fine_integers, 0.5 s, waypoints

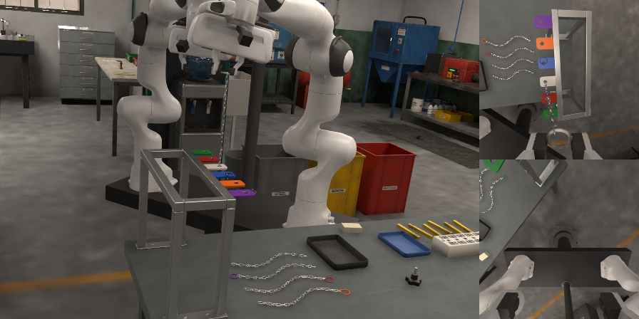R 405 67 472, 0 0 -100, 0 -100 0, 80. L 656 292 517, 24 -2 -97, 70 -69 19, 23. Camera 1718 864 667, -86 -42 -29, -46 88 9
40470,6658,47211,-31414,-17,-1,8000,65602,29235,51738,27720,11732,3190,2345

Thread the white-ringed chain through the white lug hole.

40481,6657,47210,-31414,-16,-4,8000,65680,29180,49080,27828,11778,2838,0
